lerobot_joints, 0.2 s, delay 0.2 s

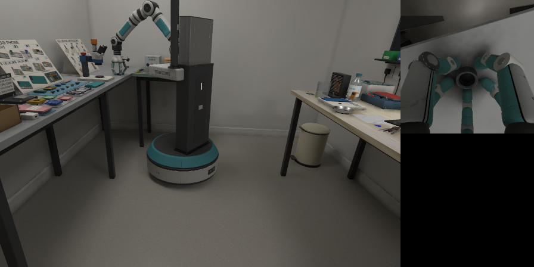R joints -16 35 97 0 48 -41, 598 157 776, 0 0 -100, 55 83 0, 46, tips 0 -31 147, 29 -9 147, 18 25 147, -18 25 147, -29 -10 146. Torso joints 534. Base. Camera -1159 1416 1097, 53 -76 -38, -81 -59 5
{"j1.pos": -16.1, "j2.pos": 34.5, "j3.pos": 97.3, "j4.pos": 0.4, "j5.pos": 48.1, "j6.pos": -40.8, "grip.pos": 29, "thumb_x.pos": 0.0, "thumb_y.pos": -30.5, "thumb_z.pos": 146.7, "index_x.pos": 29.4, "index_y.pos": -9.2, "index_z.pos": 146.6, "middle_x.pos": 18.5, "middle_y.pos": 25.4, "middle_z.pos": 146.7, "ring_x.pos": -18.5, "ring_y.pos": 25.4, "ring_z.pos": 146.8, "little_x.pos": -29.5, "little_y.pos": -10.0, "little_z.pos": 146.4, "t1.pos": 534.2, "forward.pos": 0.0, "left.pos": 0.0, "turn_left.pos": 0.0}

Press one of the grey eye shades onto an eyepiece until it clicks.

{"j1.pos": -16.1, "j2.pos": 34.5, "j3.pos": 97.3, "j4.pos": 0.4, "j5.pos": 48.1, "j6.pos": -40.8, "grip.pos": 22, "thumb_x.pos": 0.0, "thumb_y.pos": -24.2, "thumb_z.pos": 146.7, "index_x.pos": 24.4, "index_y.pos": -8.2, "index_z.pos": 146.6, "middle_x.pos": 15.4, "middle_y.pos": 21.2, "middle_z.pos": 146.7, "ring_x.pos": -15.4, "ring_y.pos": 21.3, "ring_z.pos": 146.8, "little_x.pos": -24.4, "little_y.pos": -8.0, "little_z.pos": 146.5, "t1.pos": 534.2, "forward.pos": -0.1, "left.pos": 0.0, "turn_left.pos": 0.0}
